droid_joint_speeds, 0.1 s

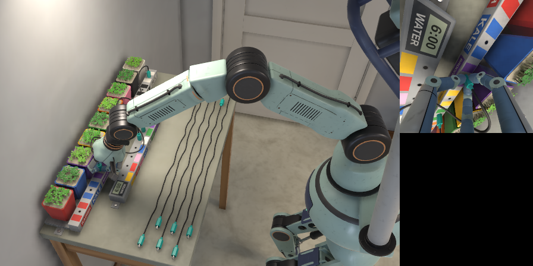R joints -13 45 70 -14 33 24, 690 134 900, 43 -1 -90, 90 -2 43, 6, tips 0 -9 141, 9 8 144, -9 8 145. Torso joints 250. Base. Camera 214 810 1909, 16 -65 -74, -97 -23 0

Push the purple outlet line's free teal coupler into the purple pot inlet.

[0.00, 0.04, -0.04, 0.00, 0.01, 0.01, 0.75, 0.000, 0.000, 0.000, 0.000, 0.000, 0.000, 0.000, 0.000, 0.000, -0.001, 0.000, 0.000, 0.00]
